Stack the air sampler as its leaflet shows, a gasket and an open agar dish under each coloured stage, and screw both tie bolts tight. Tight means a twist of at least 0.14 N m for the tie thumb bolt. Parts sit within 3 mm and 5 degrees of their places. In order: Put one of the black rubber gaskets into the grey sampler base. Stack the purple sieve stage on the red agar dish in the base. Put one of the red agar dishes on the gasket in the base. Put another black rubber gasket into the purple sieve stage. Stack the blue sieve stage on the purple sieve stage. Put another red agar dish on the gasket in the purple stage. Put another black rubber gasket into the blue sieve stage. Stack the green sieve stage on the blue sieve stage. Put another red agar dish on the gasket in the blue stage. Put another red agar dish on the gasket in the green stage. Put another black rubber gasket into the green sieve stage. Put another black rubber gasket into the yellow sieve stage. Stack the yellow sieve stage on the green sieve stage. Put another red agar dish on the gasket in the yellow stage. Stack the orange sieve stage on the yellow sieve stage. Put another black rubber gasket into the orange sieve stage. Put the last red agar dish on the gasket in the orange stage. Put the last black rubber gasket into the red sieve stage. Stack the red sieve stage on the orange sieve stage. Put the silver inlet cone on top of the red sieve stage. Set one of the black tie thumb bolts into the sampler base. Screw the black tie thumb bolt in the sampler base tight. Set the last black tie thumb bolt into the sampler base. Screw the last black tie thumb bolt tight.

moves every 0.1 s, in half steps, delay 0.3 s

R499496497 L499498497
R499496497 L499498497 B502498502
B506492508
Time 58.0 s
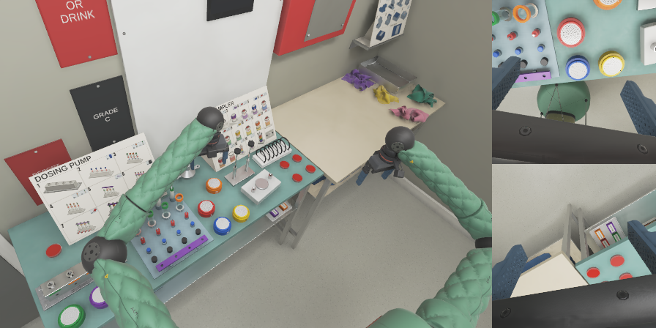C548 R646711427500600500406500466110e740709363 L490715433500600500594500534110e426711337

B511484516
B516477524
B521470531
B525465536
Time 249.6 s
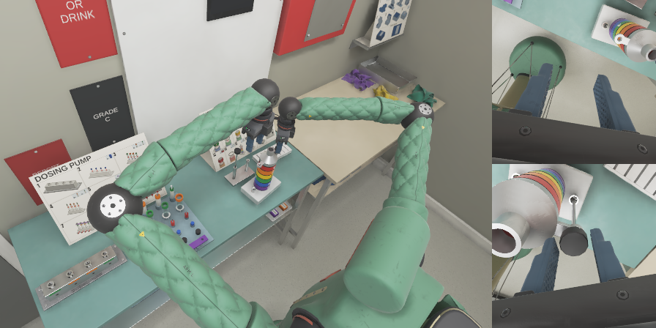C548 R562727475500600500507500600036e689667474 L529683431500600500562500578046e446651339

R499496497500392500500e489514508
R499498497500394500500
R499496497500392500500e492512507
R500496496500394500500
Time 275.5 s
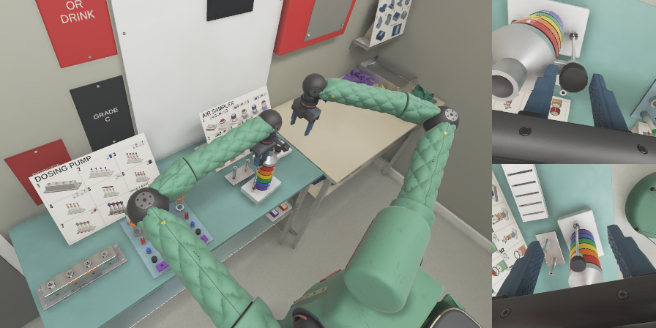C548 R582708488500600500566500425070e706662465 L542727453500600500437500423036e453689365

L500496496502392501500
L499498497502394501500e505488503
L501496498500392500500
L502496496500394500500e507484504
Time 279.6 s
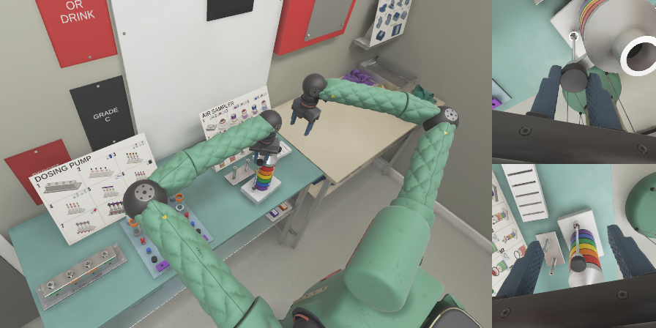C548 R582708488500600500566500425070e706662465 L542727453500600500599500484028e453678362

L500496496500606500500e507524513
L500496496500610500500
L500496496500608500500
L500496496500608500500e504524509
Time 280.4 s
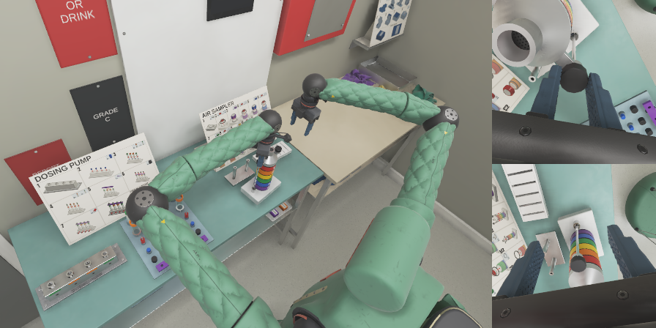C548 R582708488500600500566500425070e706662465 L542727453500600500484500401028e453687364

L500496496500606500500
L500496496500610500500
L500496496500608500500e508520511
L500496496500608500500
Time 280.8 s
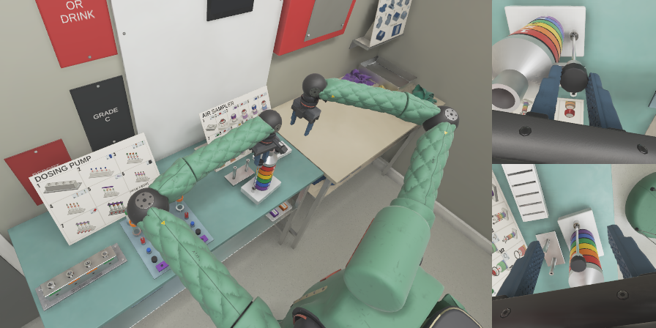C548 R582708488500600500566500425070e706662465 L542727453500600500417500444028e453690365

L500496496500600500515e505516507
L500496496500562500508
L500496496500522500500
hold
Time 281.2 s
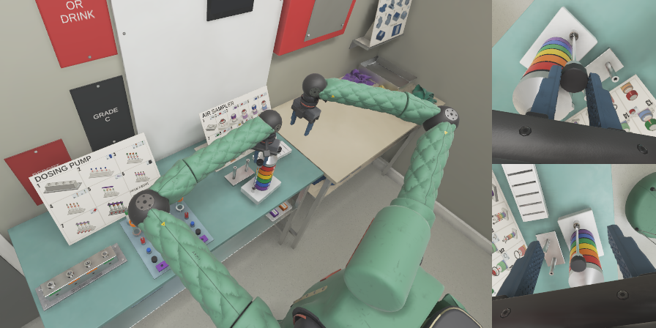C548 R582708488500600500566500425070e706662465 L542727453500600500406500534028e453693366

hold
hold
L499498497500456500500
L499496497500414500500e506494505
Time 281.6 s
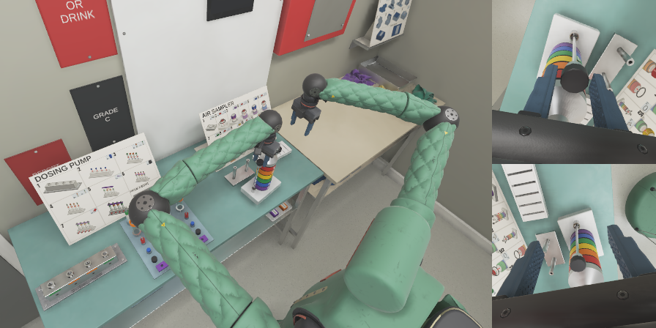C548 R582708488500600500566500425070e706662465 L542727453500600500419500559036e453694366

L500496496500400500500
L500496496500398500500
L499496497502396501500e506492505
L499496497502398501500
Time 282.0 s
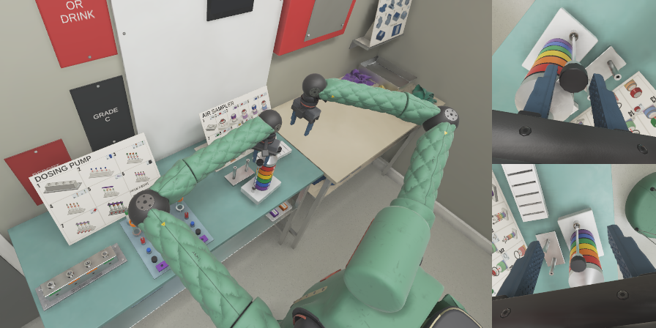C548 R582708488500600500566500425070e706662465 L542727453500600500402500521036e453693366

L502496496501398498500
L500498496500396500500e506492505
L499498497500398500500
L501496498500400500500e504488502
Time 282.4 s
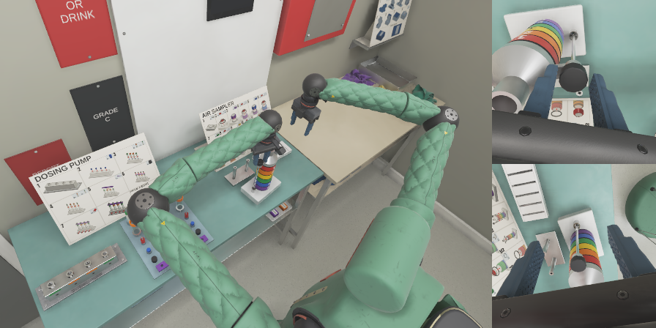C548 R582708488500600500566500425070e706662465 L542727453500600500416500446036e453690365

L499496497500400500500
L499494497500398500500
L500498496500398500500e506494505
L500498496500398500500
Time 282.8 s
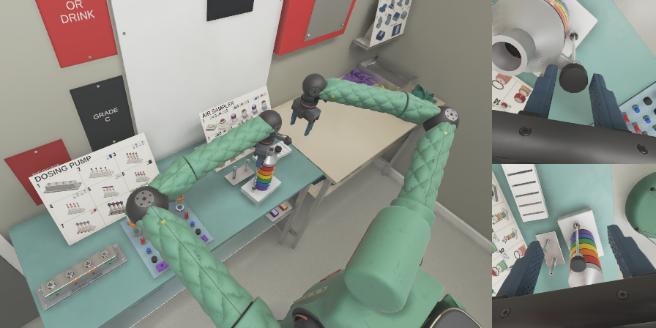C548 R582708488500600500566500425070e706662465 L542727453500600500478500402036e453687364

L499496497500398500500e507484504
L501496498500400500500
L502496496500398500500
L500498496500398500500e505488503
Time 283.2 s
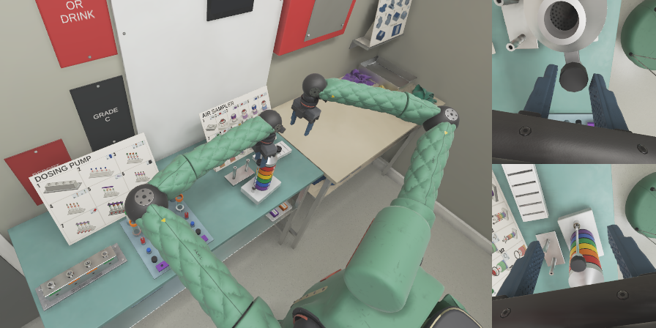C548 R582708488500600500566500425070e706662465 L542727453500600500553500415036e453684364

L499496497500398500500
L499496497502398501500
L500498496500398500500e507486504
L500496496501400498500
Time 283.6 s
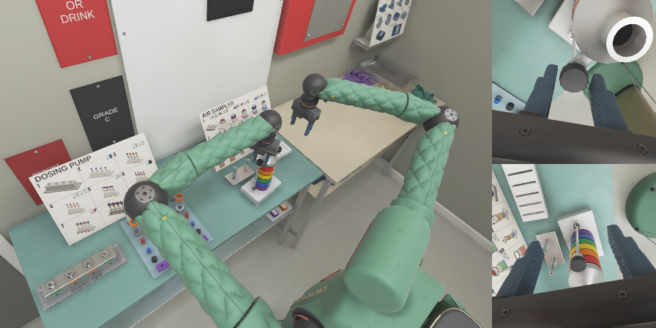C548 R582708488500600500566500425070e706662465 L542727453500600500597500477036e454679363

L499496497502400501500
L499496497500398500500e508482502
L502496496501400498500
L500496496500398500500e510480503
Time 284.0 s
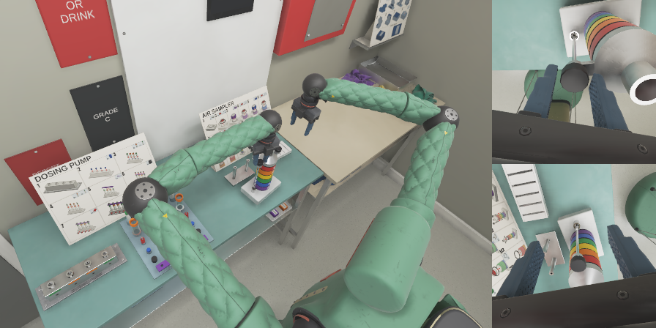C548 R582708488500600500566500425070e706662465 L542727453500600500585500553036e454674362

L499498497500400500500
L499496497500398500500e512478504
L499496497500398500500
L501498498500408500500
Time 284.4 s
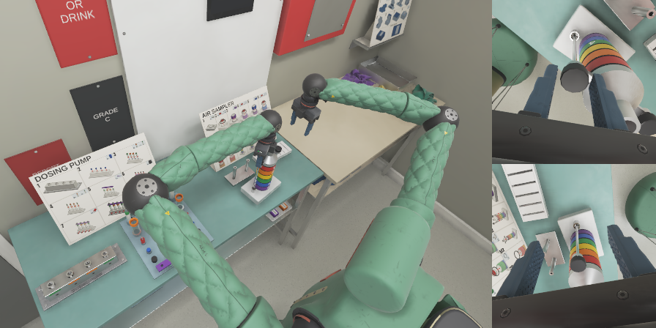C548 R582708488500600500566500425070e706662465 L542727453500600500525500597036e455668361

L502496496502442501500
L500496496502482501500
hold
L499498497501500498483
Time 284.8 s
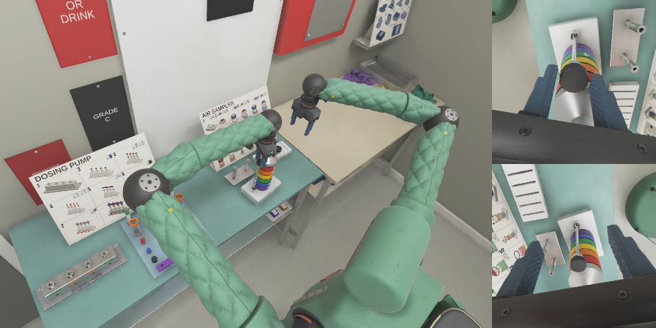C548 R582708488500600500566500425070e706662465 L542727453500600500455500589036e457662360

Le507502508
L499496497500500500500
hold
hold
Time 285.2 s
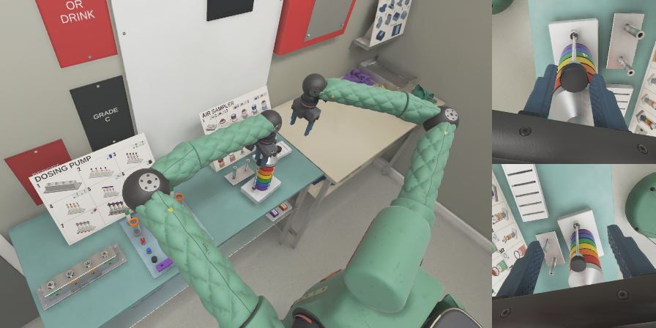C548 R582708488500600500566500425070e706662465 L542727453500600500452500587036e457662360

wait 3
L500496496500546500500
L500496496500592500500
L500496496500610500500e498544517
L500496496500608500500
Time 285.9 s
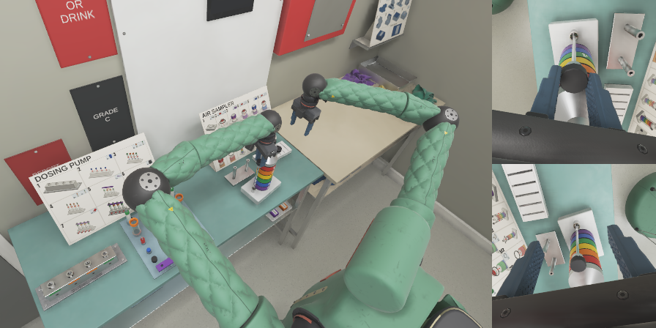C548 R582708488500600500566500425070e706662465 L542728453500600500452500587028e457661359

L500496496500608500500
L500496496500610500500e502538517
L500496496500608500500
L500496496500608500500e503534515
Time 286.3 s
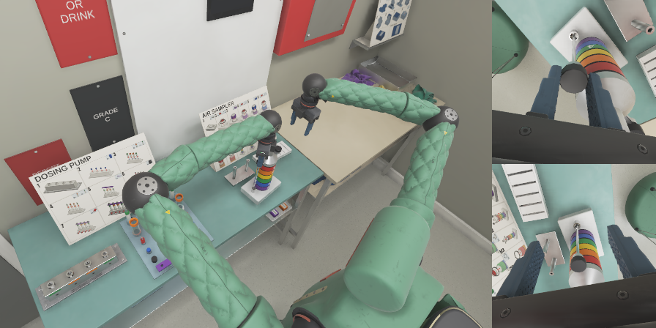C548 R582708488500600500566500425070e706662465 L542728453500600500525500597028e455668361

L500496496500608500500
L500496496500608500500e504530513
L500496496500606500500
L500496496500606500500
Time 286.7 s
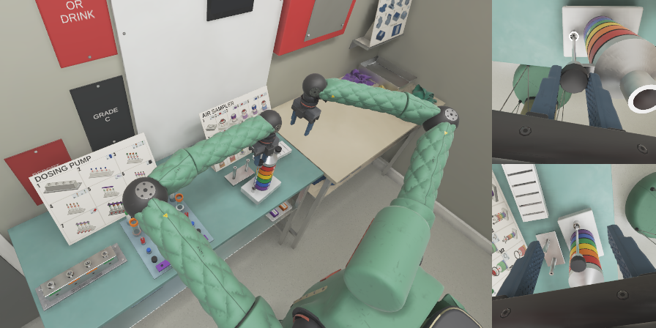C548 R582708488500600500566500425070e706662465 L542728453500600500588500547028e454674362

L500496496500608500500e506528514
L500496496500608500500
L500496496500608500500
L500496496500610500500e507524513
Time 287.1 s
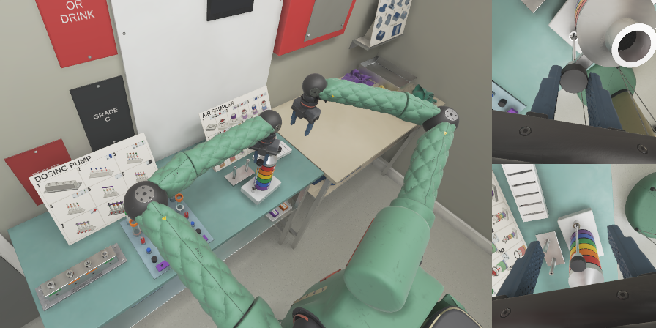C548 R582708488500600500566500425070e706662465 L542728453500600500594500466028e453680363

L500496496500610500500
L499496497500608500500
L499496497500608500500e506520510
L499496497500610500500
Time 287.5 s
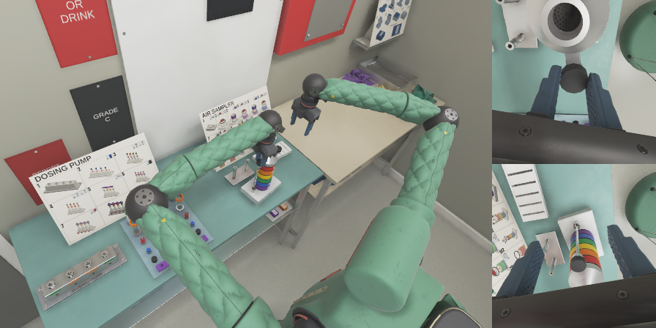C548 R582708488500600500566500425070e706662465 L542728453500600500548500412028e453684364

L499496497500606500500
L499496497500606500500e506522510
L499496497500608500500
L499496497500608500500e503518506
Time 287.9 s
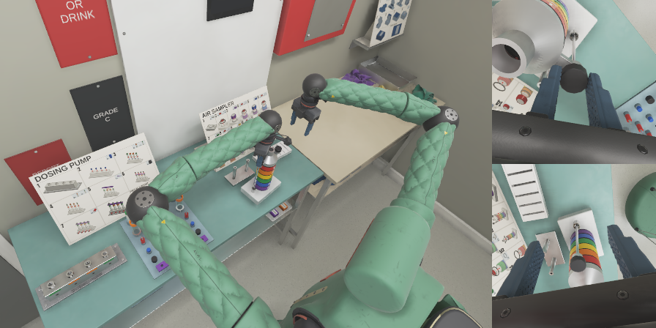C548 R582708488500600500566500425070e706662465 L542728453500600500457500410028e453688365

L499496497500606500500
L499496497500610500500
L499496497500610500500e505516507
L499496497500602500514
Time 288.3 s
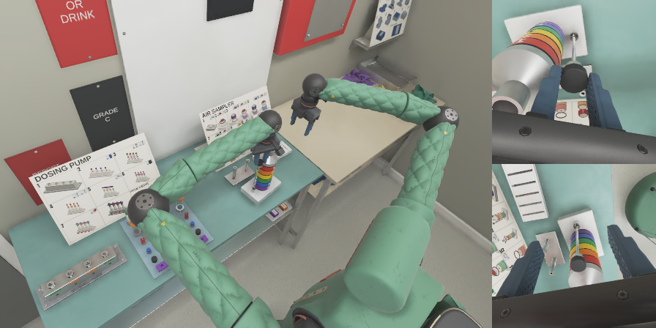C548 R582708488500600500566500425070e706662465 L542728453500600500405500470028e453692365

L499496497500562500508
hold
hold
hold
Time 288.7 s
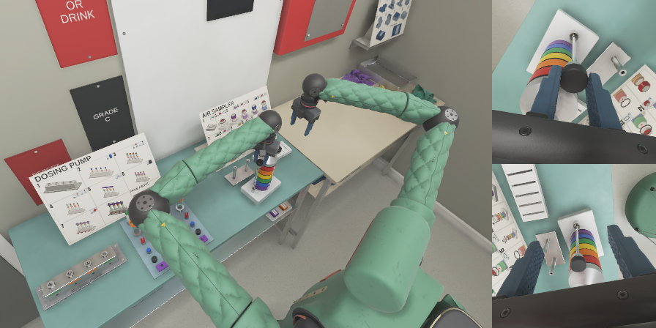C548 R582708488500600500566500425070e706662465 L542728453500600500408500540028e453694366

hold
L500496496500454500500
L500496496500408500500e506490505
L499496497500396500500
L500496496500392500500
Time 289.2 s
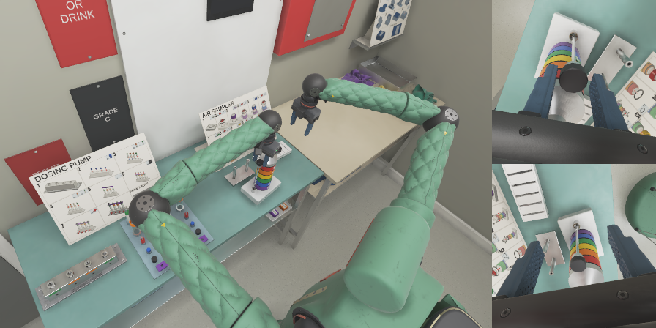C548 R582708488500600500566500425070e706662465 L542728453500600500417500556036e453695366

L502498496502394501500e506494505
L501496498502392501500
L499496497500392500500e506492505
L500498496500394500500
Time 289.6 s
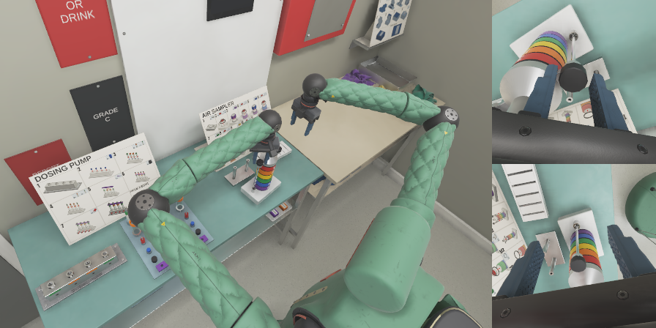C548 R582708488500600500566500425070e706662465 L542728453500600499401500484036e453692365

L500496496500392500500e504488502
L499496497500392500500
L499496497500394500500
L502498496500390500500e504490502
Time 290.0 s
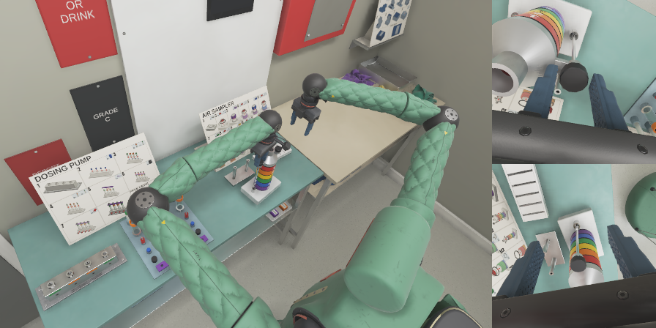C548 R582708488500600500566500425070e706662465 L542728453500600500445500417036e453689365

L499496497500392500500
L499496497502392501500
L500498496502392501500e505488503
L500496496500390500500
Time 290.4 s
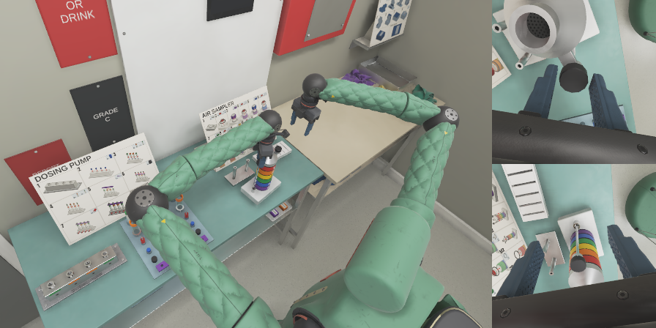C548 R582708488500600500566500425070e706662465 L542728453500600500525500403036e453685364

L502494496501394498500e507486504
L501498498501392498500
L499498497500394500500e507484504
L500496496500392500500
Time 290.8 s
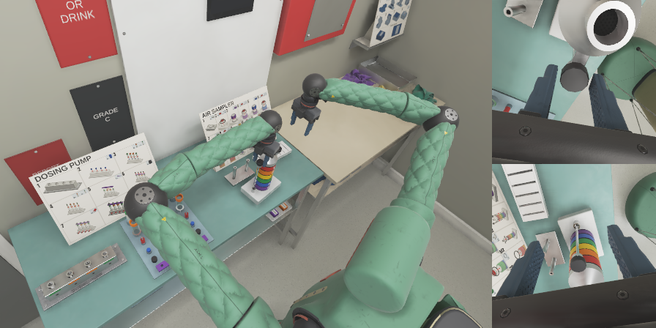C548 R582708488500600500566500425070e706662465 L542727453499600500588500453036e453681363

L502496496500392500500
L499498497500394500500e508482502
L499496497500392500500
L500496496501392498500
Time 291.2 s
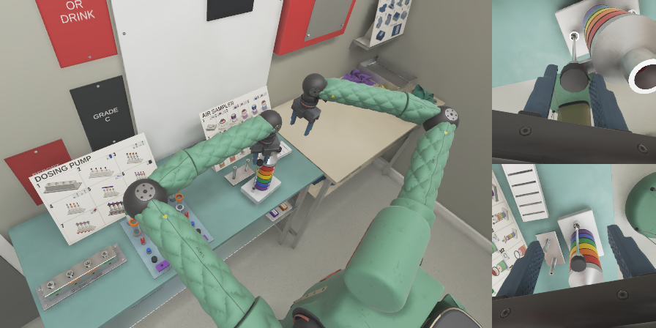C548 R582708488500600500566500425070e706662465 L542727453500600500594500534036e454676362

L500496496502392501500e510478503
L499496497500392500500
L501496498500390500500e512474502
L499496497500400500500
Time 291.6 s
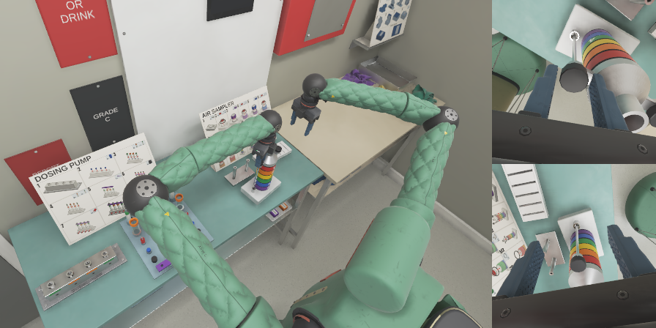C548 R582708488500600500566500425070e706662465 L542728453500600500540500592036e455670361

L500496496500438500500
hold
hold
L499498497502500501483
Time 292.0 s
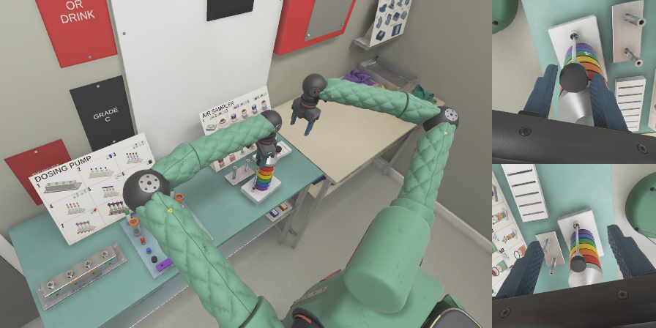C548 R582708488500600500566500425070e706662465 L542728453500600499461500592036e457663360

hold
hold
hold
hold
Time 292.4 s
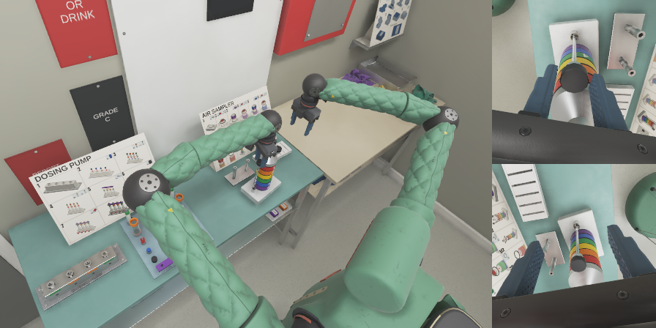C548 R582708488500600500566500425070e706662465 L542728453500600500453500588036e457662360

hold
L500496496500546500500
L500496496500592500500e497536514
L500496496500608500500
L502496496500610500500e499540515
L502496496498610499500
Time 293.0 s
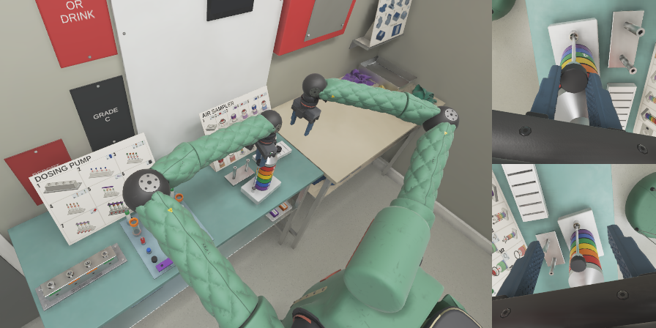C548 R582708488500600500566500425070e706662465 L542728453499600500465500594028e456664360

L502496496498610499500e500538513
L500496496500610500500
L500496496500608500500e501532512
L500496496498606499500
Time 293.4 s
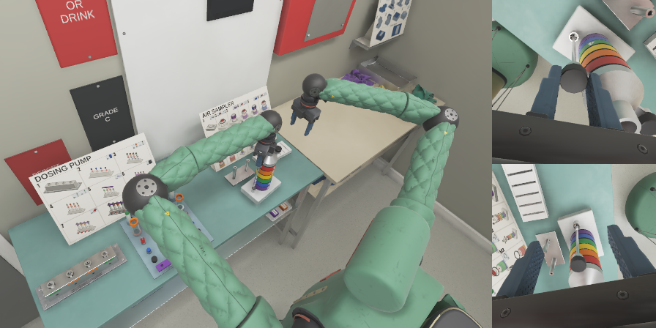C548 R582708488500600500566500425070e706662465 L542728453500600500545500589028e455671361

L500496496500606500500
L500496496500608500500e504532513
L500496496500610500500
L500496496500606500500e503528511
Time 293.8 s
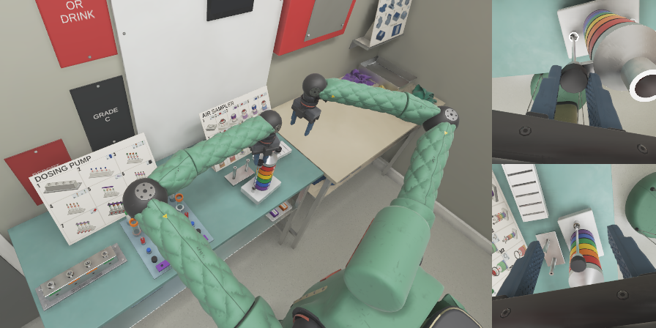C548 R582708488500600500566500425070e706662465 L542728453500600500593500536028e454676362

L500496496499608502500
L500496496499610502500
L498496495500608500500e507524513
L498496495500610500500
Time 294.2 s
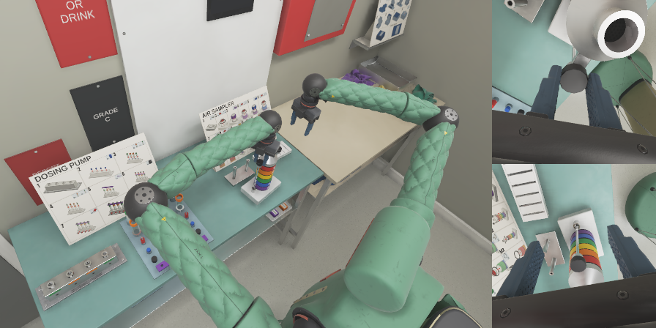C548 R582708488500600500566500425070e706662465 L542728453500600500585500447028e453682363

L498496495500608500500e504522509
L498496495500606500500
L499496497500608500500
L499496497500608500500e508516511
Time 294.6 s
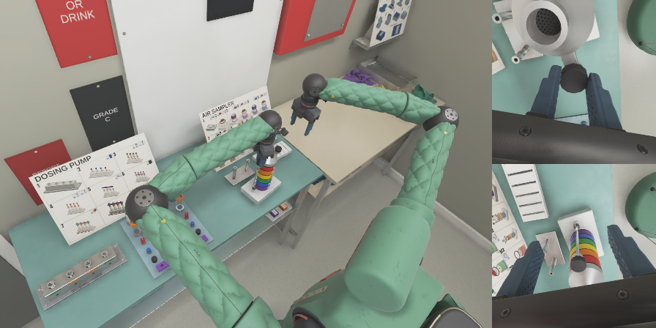C548 R582708488500600500566500425070e706662465 L542728453500600500517500401028e453686364

L499496497500606500500
L499496497500610500500
L499496497500608500500e508518511
L499496497500608500500
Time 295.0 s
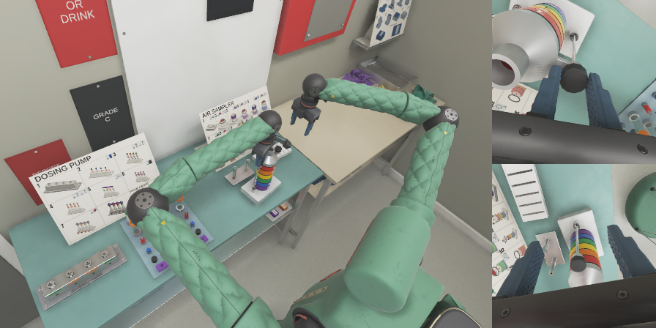C548 R582708488500600500566500425070e706662465 L542728453500600500448500415028e453689365

L499496497500608500500
L499496497500608500500e505516507
L499496497500602500515
L499496497500562500508
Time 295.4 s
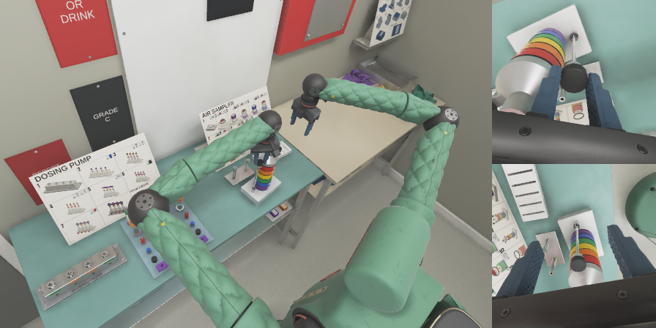C548 R582708488500600500566500425070e706662465 L542728453500600500400500492028e453693365

hold
L499496497500502500500
L502496496500494500500
L502498496500458500500
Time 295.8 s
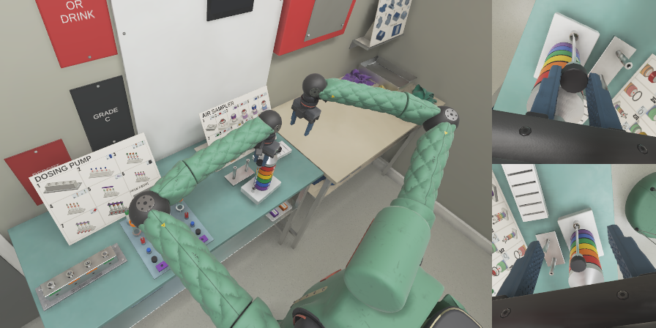C548 R582708488500600500566500425070e706662465 L542728453500600500417500556029e453695366

L500498496502420501500e504498505
L499496497502402501500
L499496497500400500500e502492501
L500498496501400498500
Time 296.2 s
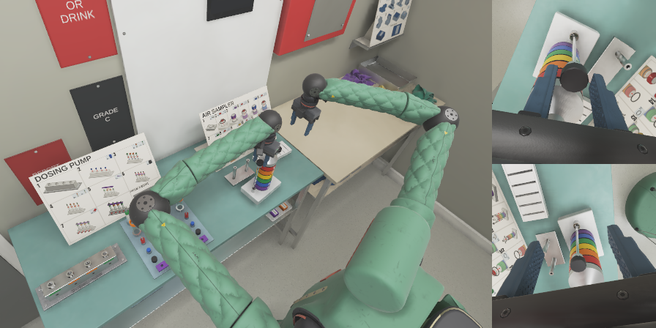C548 R582708488500600500566500425070e706662465 L542728453500600499411500546036e454695366

L500496496500402500500
L499496497500402500500e506492505
L501496498500402500500
L500496496500402500500e506494505
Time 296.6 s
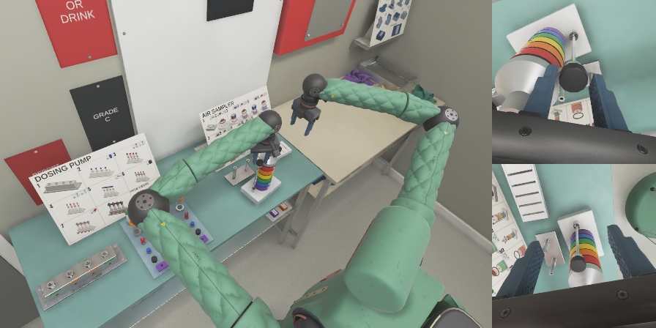C548 R582708488500600500566500425070e706662465 L542728453500600500404500472036e453692365

L500498496500402500500
L499496497500400500500e504488502
L499496497500402500500
L500496496500400500500
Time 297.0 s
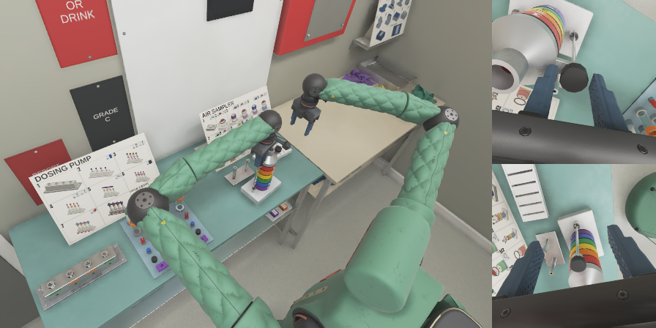C548 R582708488500600500566500425070e706662465 L542728453500600500449500414036e453689365

L502498496500410500500
L501496498500446500500e506494505
L499496497500482500500
hold
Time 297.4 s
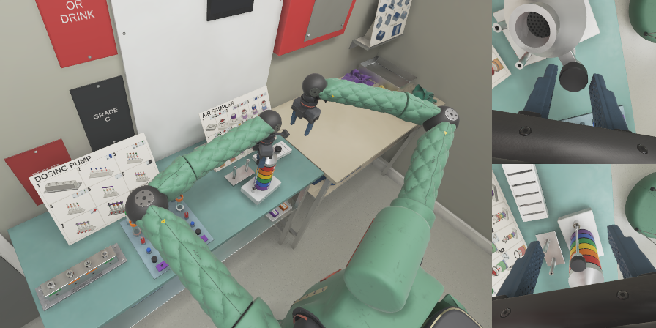C548 R582708488500600500566500425070e706662465 L542728453500600500524500403036e453686364

L500498496500500500483
hold
hold
hold
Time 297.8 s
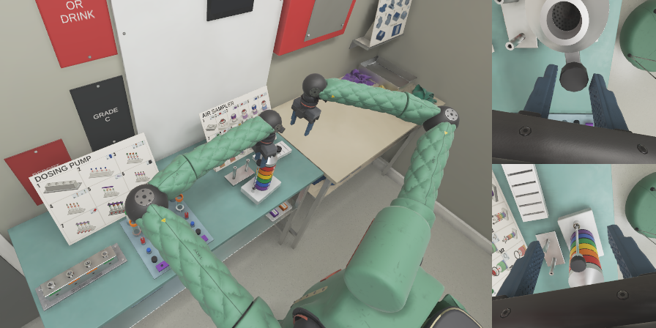C548 R582708488500600500566500425070e706662465 L542728453500600500547500412036e453684364

hold
hold
L502498496502542501500
L502498496500582500500
L502498496500596500500e504524509
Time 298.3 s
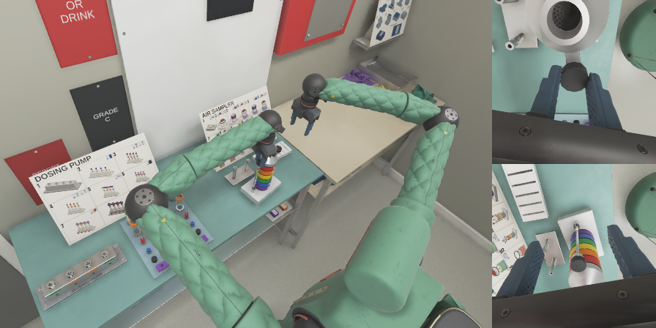C548 R582708488500600500566500425070e706662465 L542728453500600500547500412028e453684364

L502498496501598498500
L500498496501598498500e506522510
L500498496500598500500
L500498496500596500500
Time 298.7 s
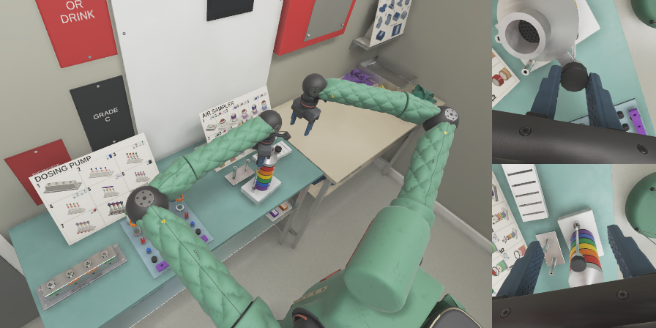C548 R582708488500600500566500425070e706662465 L542728453500600500491500400028e453687364

L500498496500598500500e506522510
L500498496500596500500
L500498496500596500500e505514507
L500498496500598500500
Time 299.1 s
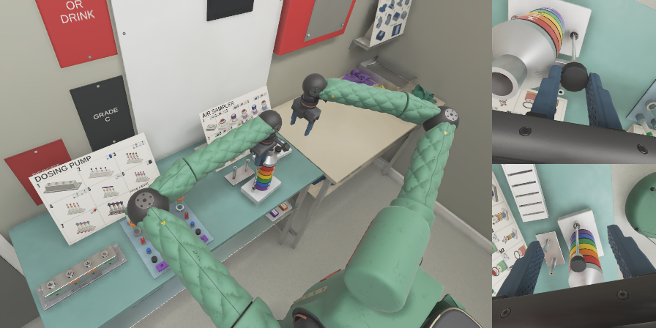C548 R582708488500600500566500425070e706662465 L542728453500600500426500433028e453690365

L500498496500590500500
L500498496498558499500
hold
L500498496500508500500
